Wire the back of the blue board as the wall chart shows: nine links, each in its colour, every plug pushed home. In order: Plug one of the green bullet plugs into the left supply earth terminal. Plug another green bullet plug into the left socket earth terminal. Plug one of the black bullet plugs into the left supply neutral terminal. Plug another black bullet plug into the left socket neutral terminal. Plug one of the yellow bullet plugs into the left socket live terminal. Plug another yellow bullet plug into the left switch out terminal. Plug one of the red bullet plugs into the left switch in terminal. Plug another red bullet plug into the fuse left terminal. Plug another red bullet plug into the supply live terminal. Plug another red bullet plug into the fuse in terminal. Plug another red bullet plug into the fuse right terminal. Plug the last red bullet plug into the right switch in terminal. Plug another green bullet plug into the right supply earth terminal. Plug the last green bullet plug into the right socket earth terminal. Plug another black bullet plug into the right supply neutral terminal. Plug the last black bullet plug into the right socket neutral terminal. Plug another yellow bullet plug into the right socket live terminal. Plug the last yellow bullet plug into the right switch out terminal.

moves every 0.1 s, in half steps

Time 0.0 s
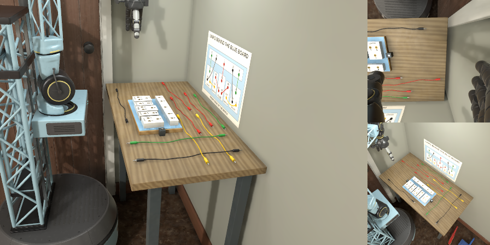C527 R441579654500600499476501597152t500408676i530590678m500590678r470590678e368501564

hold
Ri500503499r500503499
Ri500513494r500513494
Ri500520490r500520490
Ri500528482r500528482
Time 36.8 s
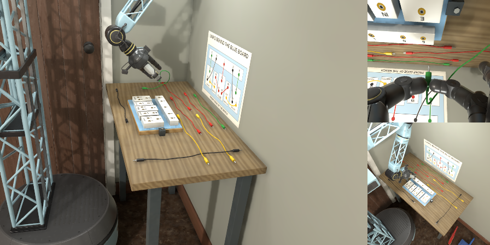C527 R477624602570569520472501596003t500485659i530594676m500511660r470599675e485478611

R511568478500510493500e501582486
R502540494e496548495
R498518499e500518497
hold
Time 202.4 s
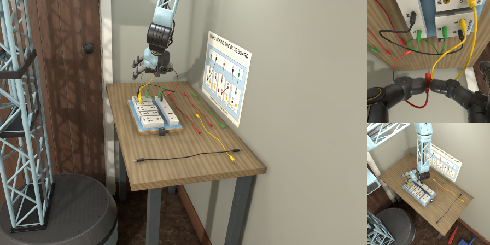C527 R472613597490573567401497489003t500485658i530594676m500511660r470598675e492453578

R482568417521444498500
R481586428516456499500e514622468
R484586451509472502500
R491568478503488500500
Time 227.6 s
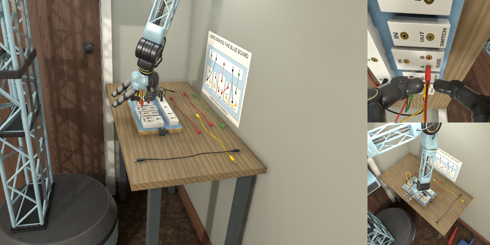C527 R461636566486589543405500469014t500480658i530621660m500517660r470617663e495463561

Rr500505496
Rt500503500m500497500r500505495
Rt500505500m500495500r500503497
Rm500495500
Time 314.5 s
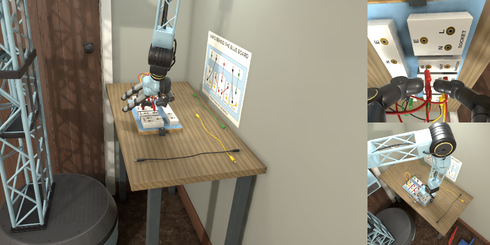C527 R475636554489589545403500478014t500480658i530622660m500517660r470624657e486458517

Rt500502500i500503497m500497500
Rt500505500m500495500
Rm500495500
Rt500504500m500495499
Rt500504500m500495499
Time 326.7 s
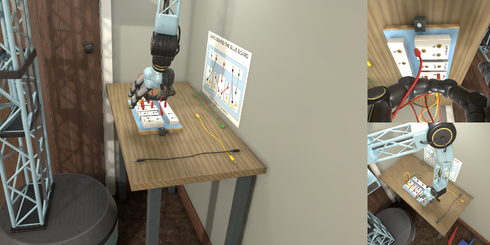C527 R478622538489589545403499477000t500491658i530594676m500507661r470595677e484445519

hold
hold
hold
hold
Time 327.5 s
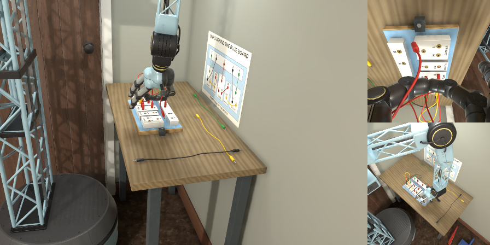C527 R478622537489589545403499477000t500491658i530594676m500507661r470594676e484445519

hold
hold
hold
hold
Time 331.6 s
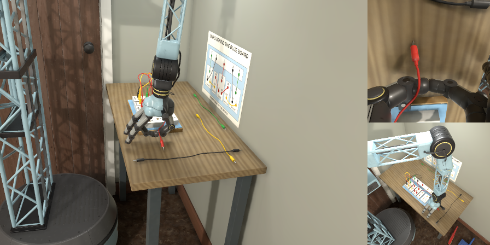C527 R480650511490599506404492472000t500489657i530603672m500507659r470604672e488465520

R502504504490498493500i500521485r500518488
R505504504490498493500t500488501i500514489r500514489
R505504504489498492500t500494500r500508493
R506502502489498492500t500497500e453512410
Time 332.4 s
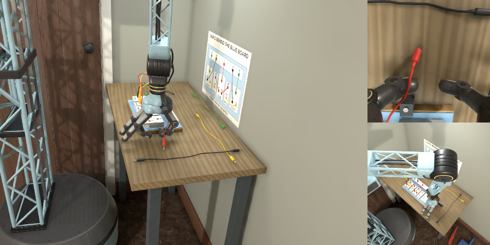C527 R482651512501600491405498469031t500472658i530624657m500526660r470625657e474469492

R504502505495500494500
hold
hold
hold
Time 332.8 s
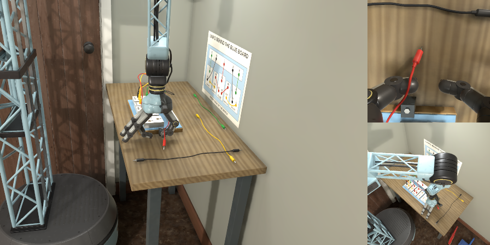C527 R483651512504599487405500469031t500471658i530624657m500526660r470625657e473471490

R500502500497500500500t500499500m500501500
R501502498t500496500m500505500
R503502500497500500500t500492500m500508500
R503502500496500502500t500490505m500511505
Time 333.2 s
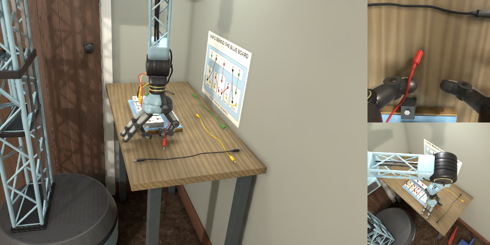C527 R483652512504599486405499469038t500469658i530624657m500530660r470625657e473471491

R503502500494500501500t500488510m500511510
Rt500491510m500509510
R502502501496500499500t500494507
R503502500494500501500t500495504
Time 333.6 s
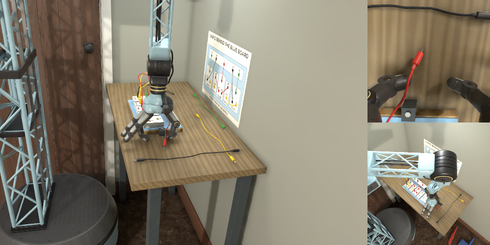C527 R484652512504598482405498469062t500457668i530624657m500542670r470625657e475472493

R503504500t500498502
R503502500497500500500t500498501
R500502500497500500500t500501498
R500504500t500501497
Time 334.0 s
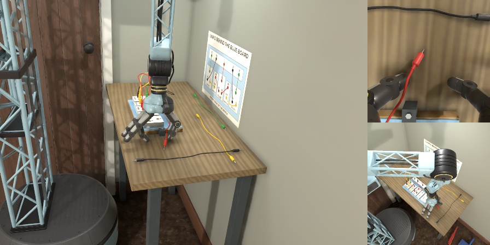C527 R484652512503598480405497469063t500456670i530624657m500542671r470625657e476472495

Rt500500498
hold
hold
hold
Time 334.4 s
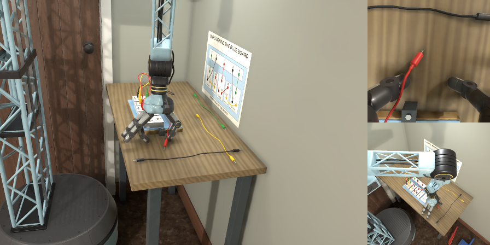C527 R484653512503598480405497469063t500456668i530624657m500542671r470625657e477473496

hold
hold
Rt500499501
hold
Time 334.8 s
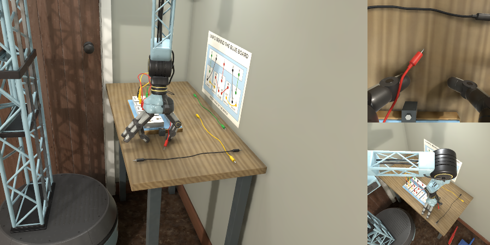C527 R484653512503598480405497469063t500456668i530624657m500542671r470625657e477473496

Rt500498502m500500502
R498498496502500497500t500497507m500504507
R496494495509500492500t500494508m500507507
R493492492511498488500t500489508m500510505
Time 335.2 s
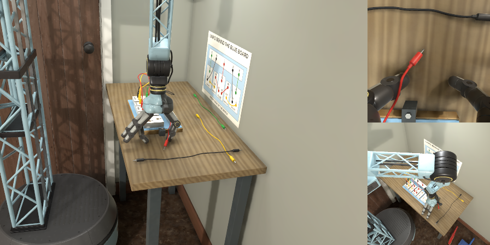C527 R484652512506598482405500469068t500453673i530624657m500545676r470625657e473472491

R493492492511498488500t500488504m500512502
R495494494511500488500t500492501m500512501
R495494494511500488500t500496499m500511501
R493492492511500488500
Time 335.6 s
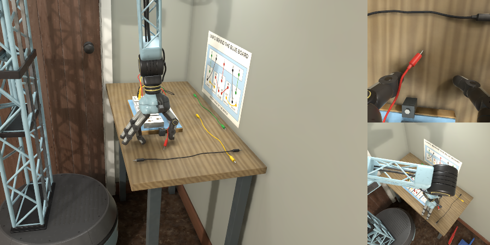C527 R483650511513599489405509469088t500443677i530624657m500554678r470625657e463473478

R493492492511500488500m500506500
R495496496509500492500
Rm500500499
Rm500498500
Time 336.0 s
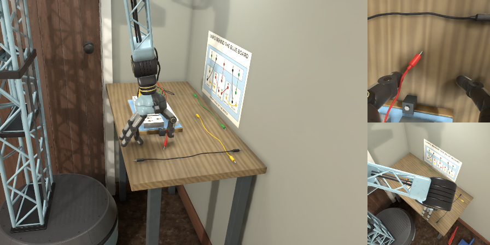C527 R483649510519598496406517470095t500442676i530624657m500560678r470625657e454474469

R500500500m500497500
Rm500496500
hold
hold
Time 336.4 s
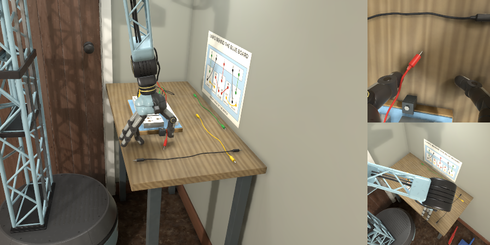C527 R483649509519598496406517470092t500442676i530624657m500557678r470625657e454474469

R503482502t500499500
R506464502t500503500m500496500
R508452499t500506500m500492500
R506452495t500510499m500489498
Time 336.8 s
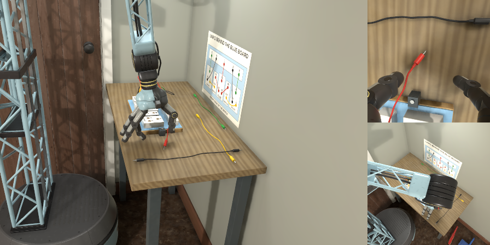C527 R484642510519598496406517470086t500444676i530624657m500553678r470625657e455467469

R504478495497504500500t500511494m500488493
R502510497492510501500t500512490m500489488e513512510
R505522496485518506500t500511485m500489484e540524537
R512520491480524510500t500511486m500490488e560514560
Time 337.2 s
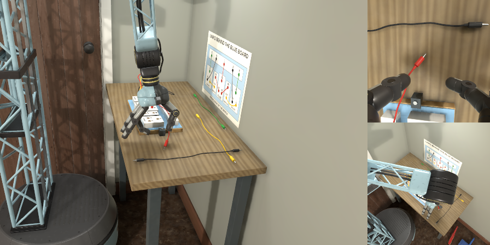C527 R484642508517598489404514476056t500458668i530624657m500537666r470625657e458467473

R520514483479526512500t500509490m500490494e562506567
R524508475484526511500t500506495m500490498e555496564
R522502471496520512500t500504499m500489500e538486549
R520500473504514511500t500503501m500495500
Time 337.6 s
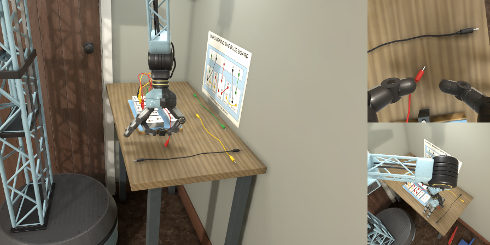C527 R488644503506597478400504492034t500468656i530624657m500525660r470625657e469466485

R516500479507512510500t500505502m500495500
R511500486507510510500t500507501
R509498492507508510500t500505500
R508498493506506509500t500504500
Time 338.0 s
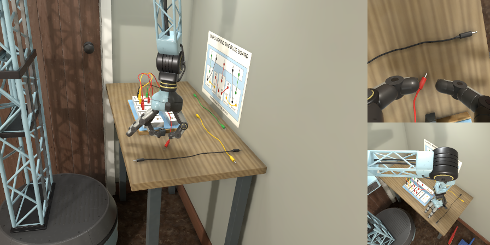C527 R491644500498598482400498499025t500473658i530624657m500521660r470625657e472463491

R508500493507506508500t500504500e507500510
R506502492508508509500t500500499m500497499r500499501e500502500
R506502492508508509500t500503498i500495505m500492497r500495505
R502502497508508509500t500502500i500501500m500500501r500501500
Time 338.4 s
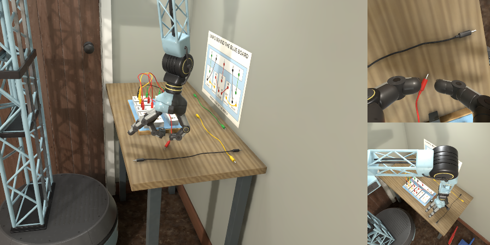C527 R492644499490599488401490505019t500476657i530624658m500518659r470624658e472464490

R501502496507506508500m500502501r500501499
R500502500506504505500i500502498
Rr500502498
Ri500501499m500501500
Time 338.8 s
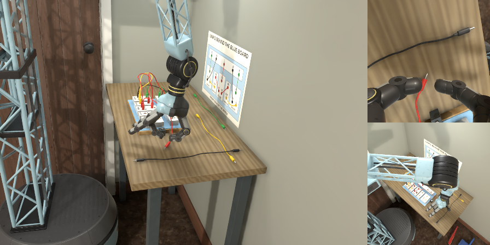C527 R492645498486599493401486508019t500477658i530623659m500519660r470622660e468467484

Ri500503497r500504496
hold
hold
hold
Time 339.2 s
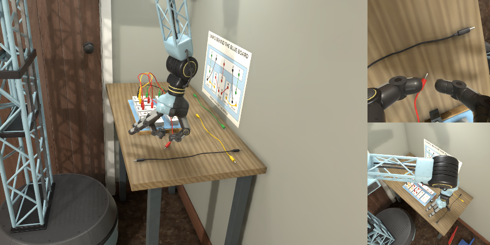C527 R492645498486599493401486508019t500478658i530622659m500520660r470622659e468467484

Rr500503498
hold
hold
hold
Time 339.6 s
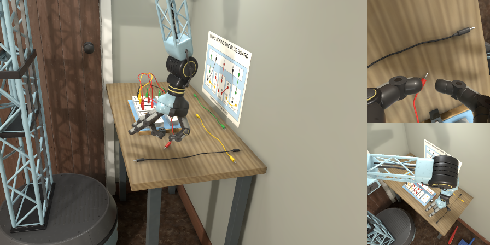C527 R492645498486599493401486508019t500478658i530622659m500520660r470624657e468467484

hold
hold
hold
hold
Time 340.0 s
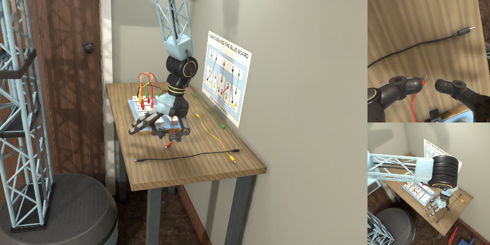C527 R492644498486599493401486508019t500478658i530622659m500520660r470625657e468467484

hold
hold
hold
hold
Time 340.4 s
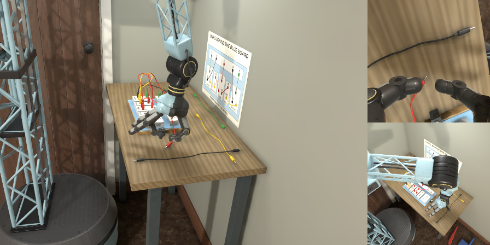C527 R492645498486599493401486508019t500478658i530622659m500520660r470625657e468467484

hold
hold
R504498505489504504500t500502500i500502498m500499500
R506498512476510512500t500502499m500498499
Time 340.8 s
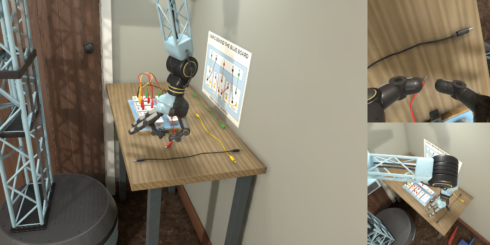C527 R492644498485599492401486508019t500478658i530622659m500520660r470625657e470466486

R510500523462518517500t500505498i500499500m500493497r500496504e557524580
R511506526453522520500t500500499i500503497m500499500r500501500e555548584
R510510523447524518500t500503498i500502498m500495498r500497502e562564604
R510518523445522514500t500498501i500506495m500502502r500501499
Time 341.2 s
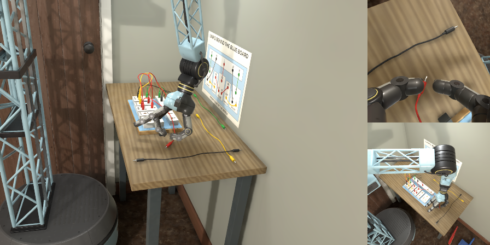C527 R494645502469588465407479530013t500480657i530619662m500516659r470623658e482475505

R510524523446518512500t500502500i500504497m500496499r500499500
R506522519457514508500t500500502i500505496m500502502r500503497
R504516511469510504500t500500501r500505496
R502508504483504502500r500503497
